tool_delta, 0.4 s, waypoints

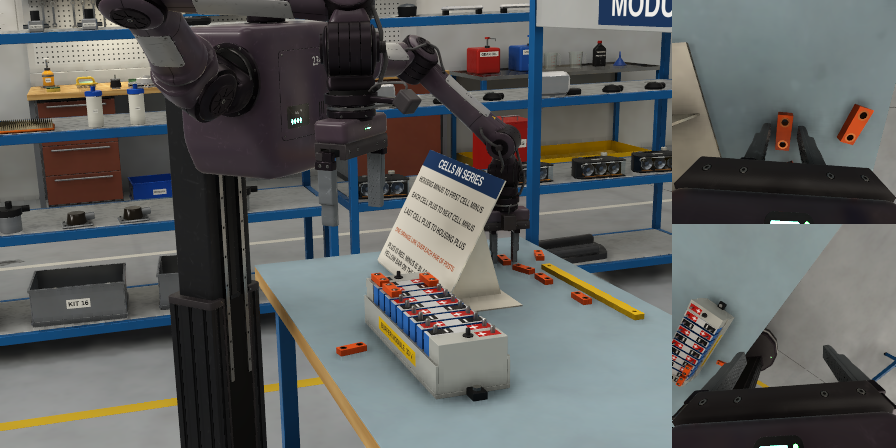R 15 272 1183, 0 100 0, -52 0 -85, 110. L 386 625 2118, 0 100 -1, 99 0 12, 38. Base. Camera 638, -1 24 97, 100 3 0

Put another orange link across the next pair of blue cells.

R500500500 L500500500500500500462 B500500500
